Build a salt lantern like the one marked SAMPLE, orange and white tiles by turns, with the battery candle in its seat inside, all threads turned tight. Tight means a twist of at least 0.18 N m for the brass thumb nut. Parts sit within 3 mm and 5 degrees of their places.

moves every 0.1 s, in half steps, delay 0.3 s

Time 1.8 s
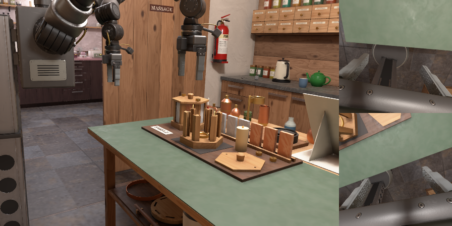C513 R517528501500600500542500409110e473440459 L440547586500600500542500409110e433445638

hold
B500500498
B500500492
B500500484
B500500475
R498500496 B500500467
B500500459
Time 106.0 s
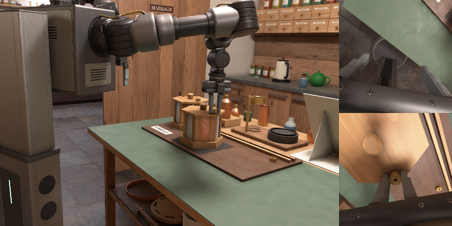C513 R550570564500600500598500519024e557481508 L442547582500600500585500448110e407445622

R500500500500536500500
hold
hold
R500500500500500500510
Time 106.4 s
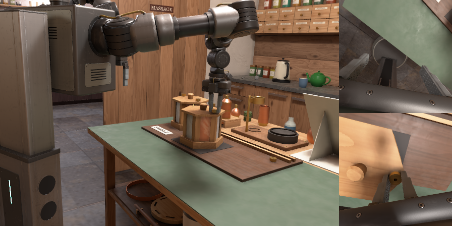C513 R550570564500600500583500444024e556481508 L442547582500600500585500448110e407445622

R500500500500500500509
hold
hold
R500500500500492500500
R500500500500450500500
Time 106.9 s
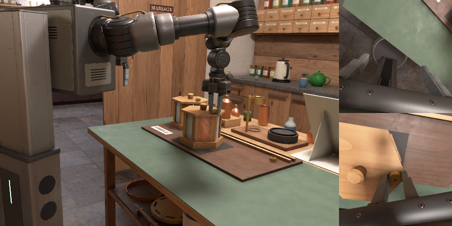C513 R550570564500600500581500441027e556480508 L442547582500600500585500448110e407445622

R500498500500404500500
R500498500500374500500e497490505
R499498502500368500500
R497500501500368500500e496484507
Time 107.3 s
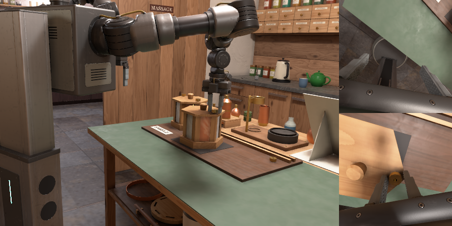C513 R550570564500600500591500459033e556480508 L442547582500600500585500448110e407445622

R498500499500368500500
R500500500500368500500
R500498500500368500500e497488501
R500500500500366500500
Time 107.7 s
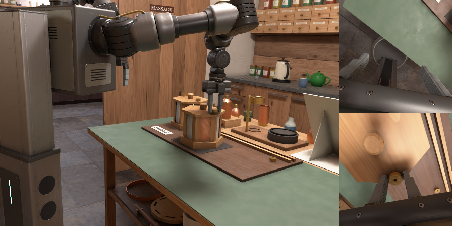C513 R550570564500600500590500543033e556478509 L442547582500600500585500448110e407445622

R500500500500368500500e500500500
R500500500502370501500
R500500500502368501500
R500500500500368500500
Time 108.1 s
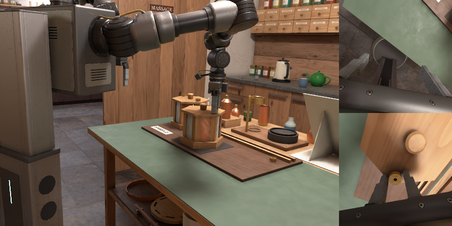C513 R550570564500600500533500594033e555476509 L442547582500600500585500448110e407445622

R500498500501368498500e500502500
R498498499501368498500
R498500499500368500500
R500500500500368500500
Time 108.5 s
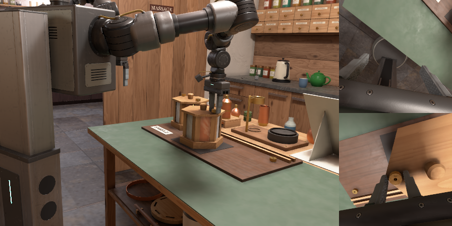C513 R550570564500600500438500579033e555476509 L442547582500600500585500448110e407445622

R500500500500370500500e501502498
R500500500500368500500
R500500500500368500500
R499498502500368500500
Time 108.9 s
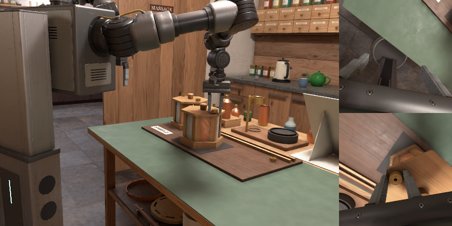C513 R550570564500600500400500502033e555476509 L442547582500600500585500448110e407445622

R499498502500366500500e501504498
R500500500500368500500
R501500498500376500484
R500500500500418500500
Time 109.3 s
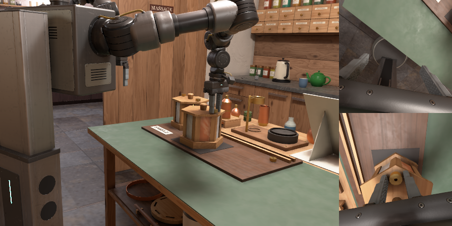C513 R550570564500600500435500424033e555476509 L442547582500600500585500448110e407445622

R497500501500462500500
hold
R497500501500508500500
R497500501500550500491
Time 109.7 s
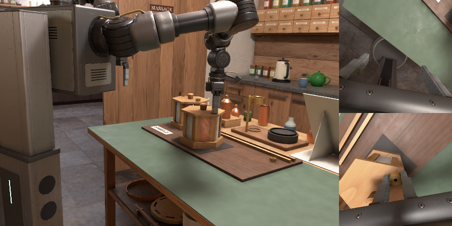C513 R550570564500600500499500400024e555476509 L442547582500600500585500448110e407445622

R497500501500596500500
R497500501500626500500
R499500502500634500500e503510499
R499500502500636500500
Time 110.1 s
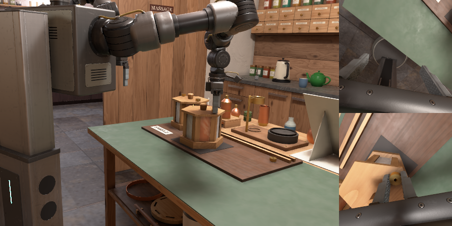C513 R550570564500600500481500402023e555476509 L442547582500600500585500448110e407445622

R499500502500634500500
R499500502500634500500e502510497
R499500502500634500500
R499500502500634500500
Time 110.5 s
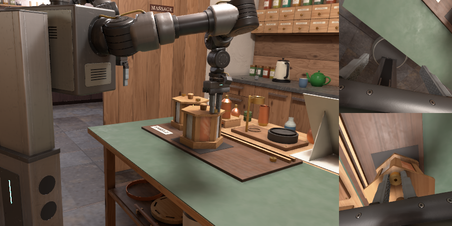C513 R550570564500600500413500451023e556479508 L442547582500600500585500448110e407445622

R501500503500634500500e502510501
R501500503500634500500e500498500
R501500503500634500500e499490502
R501500503500634500500
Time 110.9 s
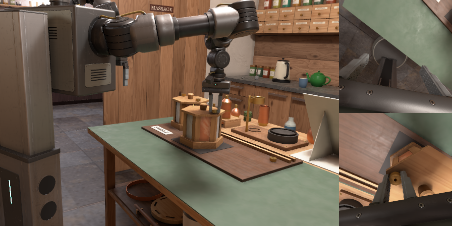C513 R550570564500600500407500538023e556481508 L442547582500600500585500448110e407445622

R502500501500634500500
R502500501500634500500e501508498
R502500501500632500500e498496503
R502500501500632500500e497490505
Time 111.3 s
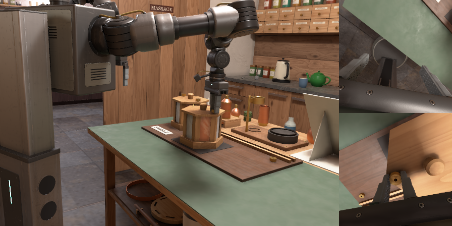C513 R549570564500600500471500596023e556481508 L442547582500600500585500448110e407445622

R502500501500634500500
R502500501500634500500
R501500498500632500500e501506498
R501500498500632500500e497490505
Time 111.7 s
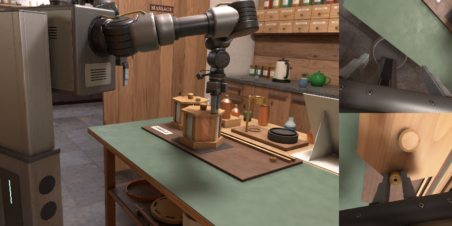C513 R549570564500600500557500582023e556481508 L442547582500600500585500448110e407445622

R501500498500632500500
R500500500500632500500e500498500
R500500500500622500500
R498500499500584500500
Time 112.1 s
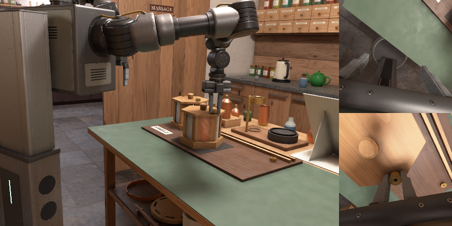C513 R550570564500600500600500507023e557481508 L442547582500600500585500448110e407445622

hold
R498500499
hold
R498500499500500500500
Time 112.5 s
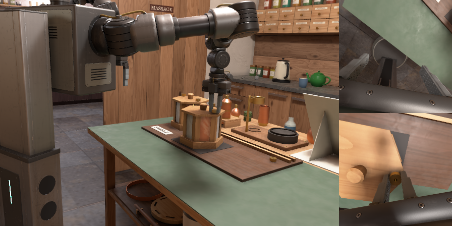C513 R550570564500600500583500444023e557482508 L442547582500600500585500448110e407445622

R498500499500500500510
hold
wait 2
R500500500500474500500
R500500500500426500500
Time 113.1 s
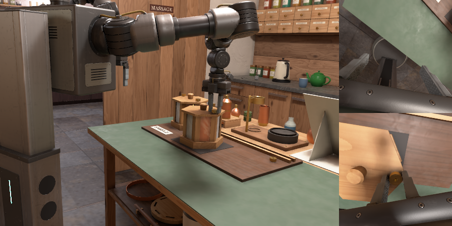C513 R550571564500600500581500441029e557482508 L442547582500600500585500448110e407445622

R500498500500386500500e497490505
R500498500500370500500
R499498502500368500500e496484507
R500500500500368500500
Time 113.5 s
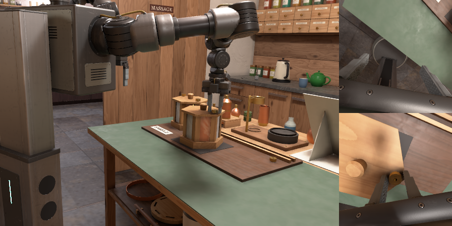C513 R550571564500600500595500468033e557482508 L442547582500600500585500448110e407445622

R500500500500368500500
R500500500500368500500e497486501
R500500500500368500500
R500498500500368500500
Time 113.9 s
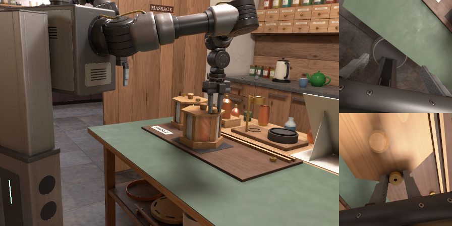C513 R550571564500600500590500544033e556479508 L442547582500600500585500448110e407445622

R500498500500368500500e497486501
R500500500501366498500
R500500500500368500500e501502498
R500500500500368500500
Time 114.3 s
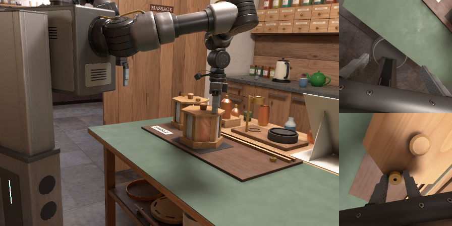C513 R550570564500600500512500599033e556477509 L442547582500600500585500448110e407445622

R500500500500368500500
R498500499500368500500
R497498501500368500500e501502498
R500498500500368500500
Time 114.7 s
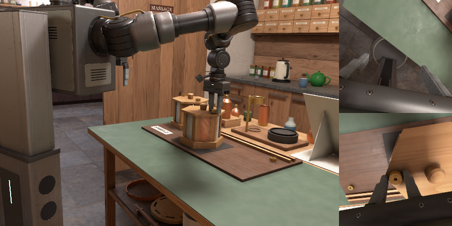C513 R550571564500600500430500572033e555477509 L442547582500600500585500448110e407445622

R500500500502368501500
R500500500500368500500
R500500500500368500500e500502500
R500500500500370500500
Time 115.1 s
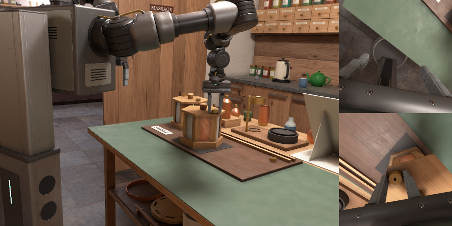C513 R550570564500600500400500502033e555477509 L442547582500600500585500448110e407445622

R500500500500370500500
R500498500500368500500
R500500500500394500484
R498500499500442500500
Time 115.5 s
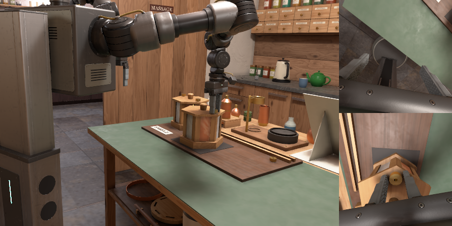C513 R550571564500600500444500417033e555477509 L442547582500600500585500448110e407445622

R498500499500480500500
hold
R500500500500526500500
R500500500500574500500e501504503
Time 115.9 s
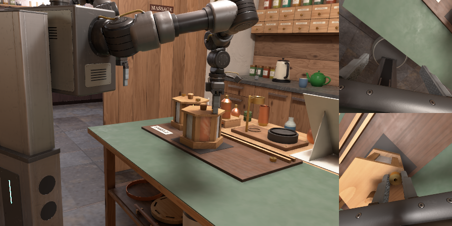C513 R550571564500600500500500400025e555476509 L442547582500600500585500448110e407445622

R499500502500614500490
R499500502500630500500
R499500502500632500500e503508495
R499500502500632500500
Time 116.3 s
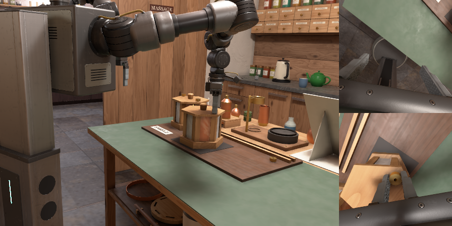C513 R550571564500600500471500404025e555476509 L442547582500600500585500448110e407445622

R499500502500632500500
R499500502500634500500
R499500502502632501500e502510497
R499500502502632501500
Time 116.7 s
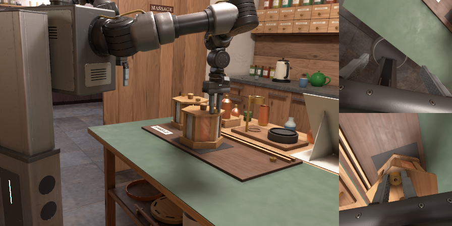C513 R550571564500600500407500462024e556478509 L442547582500600500585500447110e407445622

R499500502500632500500
R500500500500632500500
R502500501500634500500e502508497
R502500501500632500500e498492503
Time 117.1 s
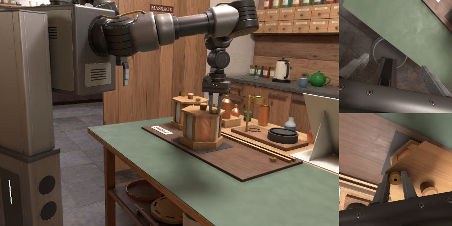C513 R550571564500600500412500548024e556480508 L442547582500600500585500448110e407445622

R502500501500634500500
R502500501500632500500e499498502
R502500501500632500500
R500500500500632500500e499498502
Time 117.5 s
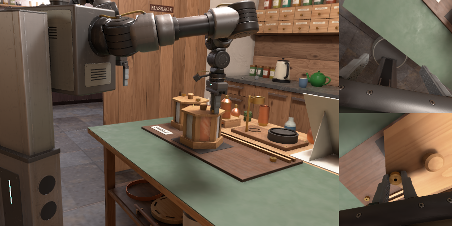C513 R550571564500600500472500596024e557481508 L442547582500600500585500448110e407445622

R500500500500634500500e497490505
R500500500500632500500
R500500500500632500500
R500500500500632500500e502508497
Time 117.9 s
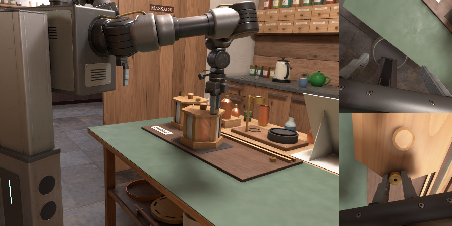C513 R550571564500600500565500576024e557482508 L442547582500600500585500448110e407445622

R500500500500632500500e498492503
R500500500500632500500
R500500500500604500500e499496502
R500500500500558500500
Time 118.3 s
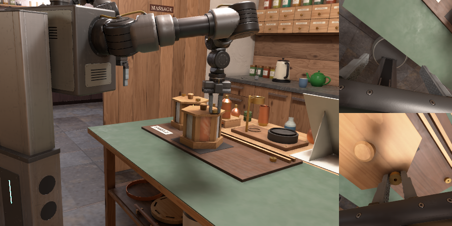C513 R550571564500600500600500496024e557482507 L442547582500600500585500448110e407445622

hold
hold
hold
R500500500500500500510
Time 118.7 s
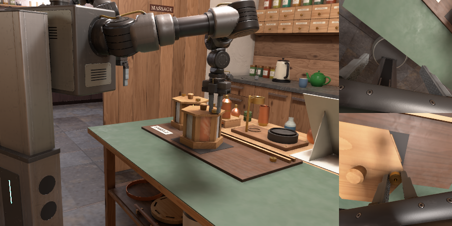C513 R550571564500600500581500442024e556481508 L442547582500600500585500448110e407445622

R500500500500500500509
hold
hold
R498498499500476500500
R498498499500432500500
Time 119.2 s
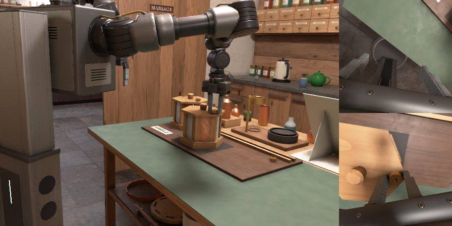C513 R550571564500600500581500441034e556481508 L442547582500600500585500448110e407445622

R500500500500396500500
R500500500500380500500e497488505
R500500500500378500500
R499498502500376500500
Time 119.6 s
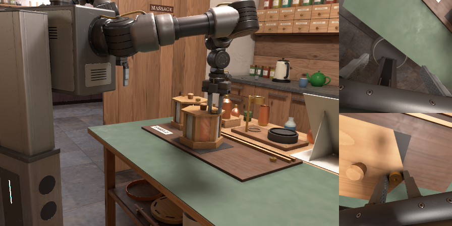C513 R550571564500600500590500457033e556481508 L442547582500600500585500448110e407445622

R500500500500376500500e497488505
R500500500500376500500
R500500500500378500500
R498498499501378498500e496490507
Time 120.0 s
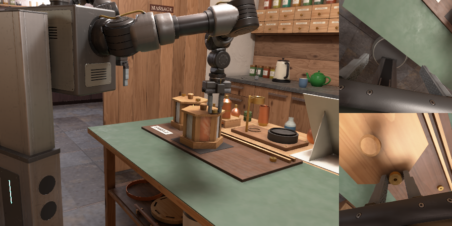C513 R550571564500600500593500536033e556479508 L442547582500600500585500448110e407445622

R498498499501378498500
R498500499500378500500e501502498
R500500500500378500500
R502500501500378500500
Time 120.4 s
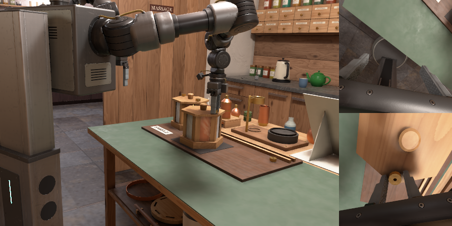C513 R550571564500600500536500593033e555477509 L442547582500600500585500448110e407445622

R502500501500376500500
R499500502500378500500e501504498
R498500499500376500500
R498500499500378500500
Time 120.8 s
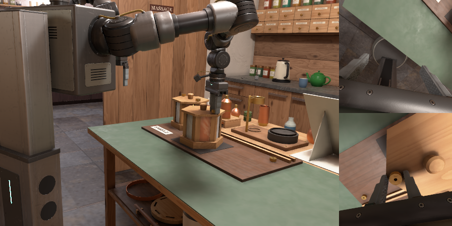C513 R550571564500600500456500590033e555476509 L442547582500600500585500448110e407445622

R500498500500378500500
R499498502500376500500
R500500500500376500500e502504497
R500500500500376500500
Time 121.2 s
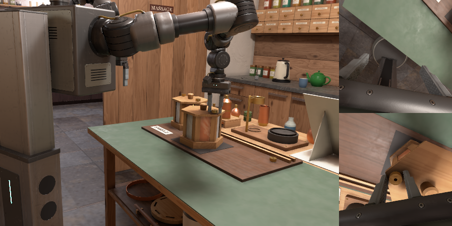C513 R550571564500600500408500539033e555477509 L442547582500600500585500448110e407445622

R501500498500378500500
R500500500500378500500
R498500499500402500484
R497500501500446500500
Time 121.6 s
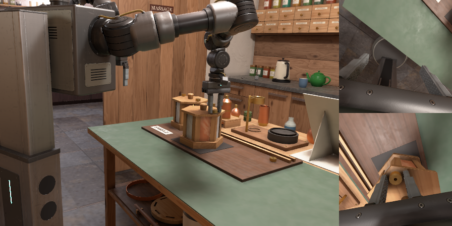C513 R550571564500600500414500449033e555477509 L442547582500600500585500448110e407445622

hold
R500498500
hold
hold
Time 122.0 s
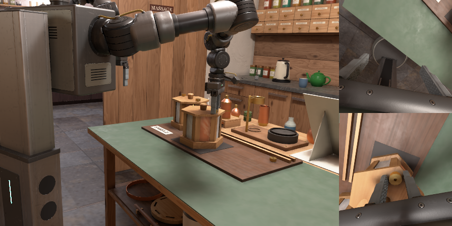C513 R550571564500600500462500408028e555476509 L442547582500600500585500448110e407445622

R500498500500526500491
R500498500500572500500
R500498500500608500500
R500498500500624500500
R500498500500628500500
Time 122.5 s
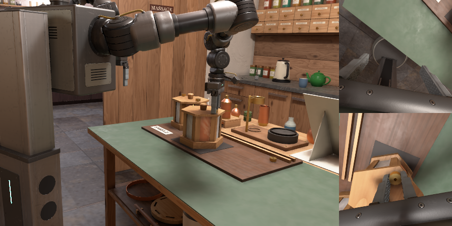C513 R550571564500600500458500409023e555476509 L442547582500600500585500448110e407445622

R500498500500628500500e502508497
R500498500500626500500
R500500500500628500500
R500498500500628500500e502508497
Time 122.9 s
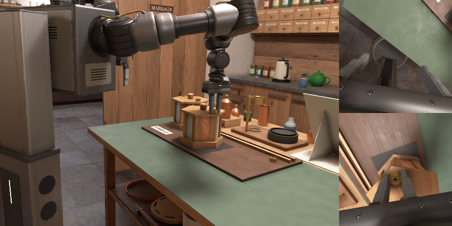C513 R550571564500600500407500465023e556479509 L442547582500600500585500448110e407445622

R500498500500628500500
R500498500500626500500
R500498500500628500500e499496502
R500498500500626500500e498486499
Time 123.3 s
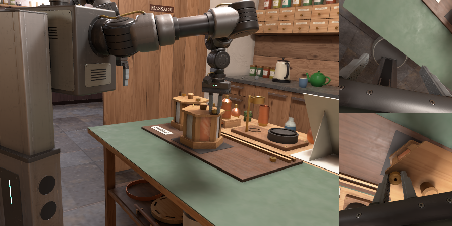C513 R550571564500600500412500548023e556481508 L442547582500600500585500448110e407445622

R500498500500628500500
R500498500500628500500
R500498500500626500500e501508498
R499498502500626500500e498492503
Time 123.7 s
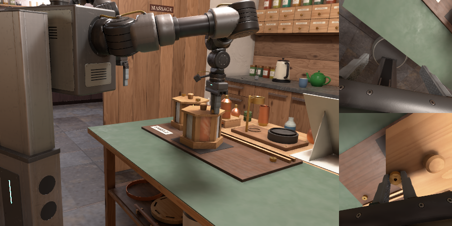C513 R550571564500600500478500597023e556481508 L442547582500600500585500448110e407445622

R499498502500626500500
R499498502500628500500e499494502
R499498502500626500500
R499498502500600500500
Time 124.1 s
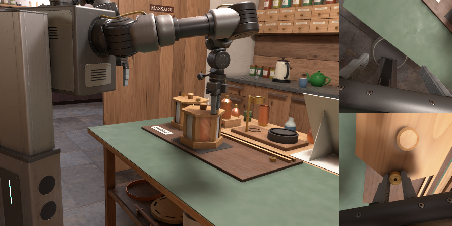C513 R550571564500600500559500581023e557482508 L442547582500600500585500448110e407445622

R499498502500556500500
hold
hold
hold
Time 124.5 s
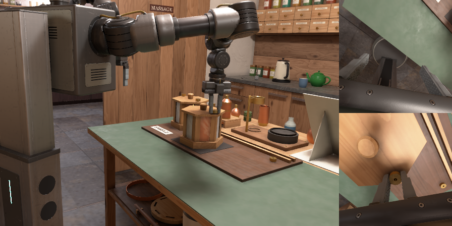C513 R550571564500600500599500513023e557482508 L442547582500600500585500448110e407445622

R499498502500538500500
R499498502500574500500e497488505
R499498502500596500500
R500498500500594500500e498490499
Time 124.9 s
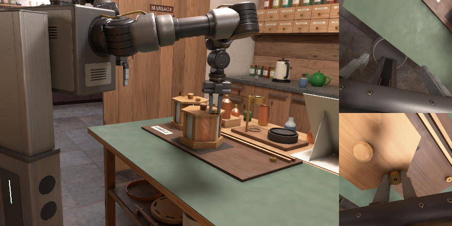C513 R550571564500600500600500505023e557482508 L442547582500600500585500448110e407445622

R500498500500566500500
hold
hold
hold
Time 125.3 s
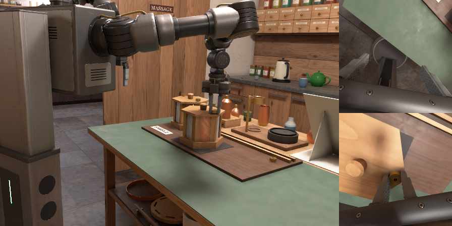C513 R550571564500600500592500460023e557481508 L442547582500600500585500448110e407445622

hold
hold
R498496499
hold
hold
R498496499500502500518
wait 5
R498498499
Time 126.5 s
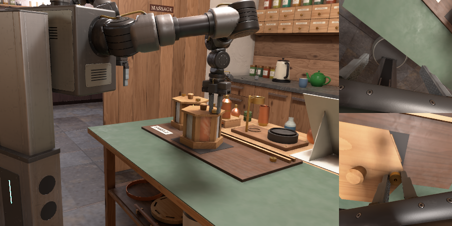C513 R550571564500600500582500443024e556481508 L442547582500600500585500448110e407445622

hold
hold
hold
hold
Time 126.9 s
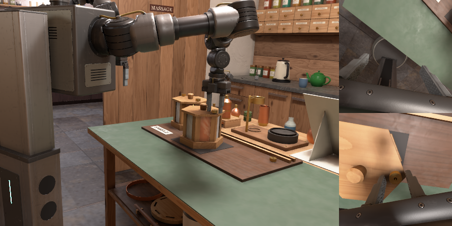C513 R550570564500600500582500442042e556481508 L442547582500600500585500448110e407445622

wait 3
R499502502
hold
hold
R500498500
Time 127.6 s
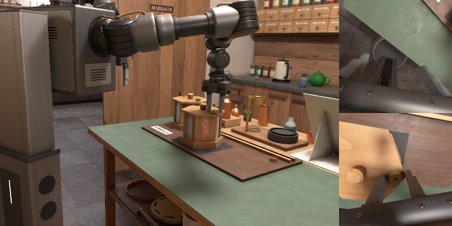C513 R550571564500600500581500442042e556481508 L442547582500600500585500448110e407445622

hold
R500496500
R500482500
R500466500500498500500
R505452496500490500500e495466490
R515450491500476500500e491456487
